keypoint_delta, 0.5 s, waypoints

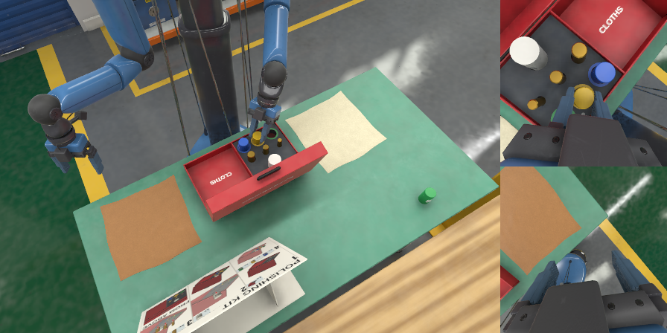R -527 863 480, -1 98 -20, -100 0 6, 94. L -8 966 654, -24 88 -40, -85 1 52, 32. Base. Camera 1843, -3 88 48, 100 4 0

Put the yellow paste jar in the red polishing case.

R500500500500500500500500500 L500500500488500509513500493 B500500500
